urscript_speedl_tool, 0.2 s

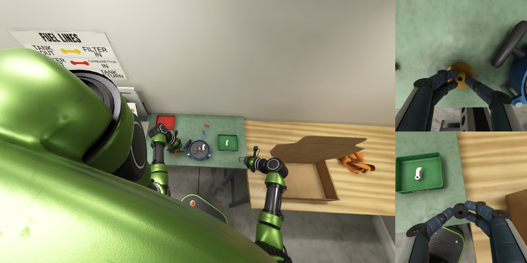R 292 880 296, 9 88 46, 99 -4 -11, 18, tips 0 -21 145, 12 15 146, -12 14 146. L -138 935 367, -3 100 1, 98 3 -21, 11, tips 0 15 145, 12 -14 147, -12 -13 147. Base. Head 33 61. Camera 954, 0 88 48, 100 0 0

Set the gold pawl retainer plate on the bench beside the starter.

speedl(in_tool([0.000, 0.000, 0.000, 0.00, 0.00, 0.00]), a=5) # right
rq_move(248) # right
set_thumb([0.000, 0.000, 0.000]) # right
set_index([0.000, 0.000, 0.000]) # right
set_middle([0.000, 0.000, 0.000]) # right
speedl(in_tool([0.000, 0.000, 0.000, 0.00, 0.00, 0.01]), a=5) # left
rq_move(226) # left
set_thumb([0.000, 0.021, 0.003]) # left
set_index([0.000, -0.025, 0.004]) # left
set_middle([0.000, -0.024, 0.004]) # left
set_base([0.000, 0.000, 0.00])
set_head([0.00, 0.00])
